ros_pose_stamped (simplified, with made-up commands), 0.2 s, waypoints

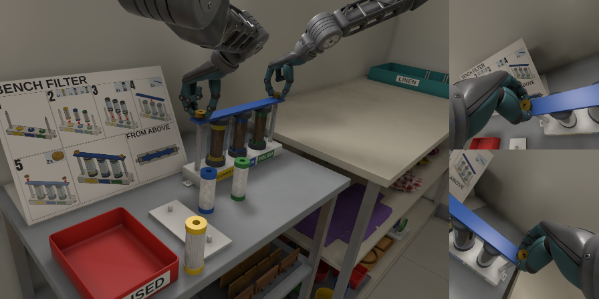R 260 -215 201, 1 -1 -100, 99 10 0, 22, tips 16 27 124, 24 63 125, 6 65 125, -10 42 56. L 261 94 200, 0 -1 -100, -95 -33 0, 22, tips 14 -27 124, 24 -64 125, 6 -65 125, -10 -42 56. Base. Camera -324 630 487, 61 -66 -44, -70 -71 9
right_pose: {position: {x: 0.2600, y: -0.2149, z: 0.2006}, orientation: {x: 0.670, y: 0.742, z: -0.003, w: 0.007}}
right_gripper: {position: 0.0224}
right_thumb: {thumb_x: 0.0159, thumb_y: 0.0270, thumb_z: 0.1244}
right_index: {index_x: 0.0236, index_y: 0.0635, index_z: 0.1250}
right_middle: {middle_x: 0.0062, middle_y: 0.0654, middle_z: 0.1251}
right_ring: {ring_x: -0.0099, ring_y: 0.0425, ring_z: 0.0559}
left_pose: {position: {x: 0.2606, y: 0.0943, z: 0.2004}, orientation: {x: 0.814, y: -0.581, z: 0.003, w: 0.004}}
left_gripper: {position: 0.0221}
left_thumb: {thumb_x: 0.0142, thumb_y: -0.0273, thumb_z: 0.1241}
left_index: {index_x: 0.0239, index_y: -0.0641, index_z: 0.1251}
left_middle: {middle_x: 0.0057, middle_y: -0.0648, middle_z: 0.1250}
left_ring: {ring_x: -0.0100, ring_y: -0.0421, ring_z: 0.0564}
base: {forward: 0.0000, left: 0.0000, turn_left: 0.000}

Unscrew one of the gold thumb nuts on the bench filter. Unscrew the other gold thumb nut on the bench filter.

right_pose: {position: {x: 0.2612, y: -0.2153, z: 0.2006}, orientation: {x: 0.490, y: 0.872, z: -0.004, w: 0.002}}
right_gripper: {position: 0.0060}
right_thumb: {thumb_x: 0.0157, thumb_y: 0.0421, thumb_z: 0.1204}
right_index: {index_x: 0.0226, index_y: 0.0586, index_z: 0.1240}
right_middle: {middle_x: 0.0057, middle_y: 0.0603, middle_z: 0.1230}
right_ring: {ring_x: -0.0099, ring_y: 0.0435, ring_z: 0.0559}
left_pose: {position: {x: 0.2597, y: 0.0940, z: 0.2004}, orientation: {x: 0.926, y: -0.379, z: 0.000, w: 0.001}}
left_gripper: {position: 0.0069}
left_thumb: {thumb_x: 0.0172, thumb_y: -0.0393, thumb_z: 0.1211}
left_index: {index_x: 0.0229, index_y: -0.0591, index_z: 0.1241}
left_middle: {middle_x: 0.0056, middle_y: -0.0589, middle_z: 0.1231}
left_ring: {ring_x: -0.0099, ring_y: -0.0420, ring_z: 0.0563}
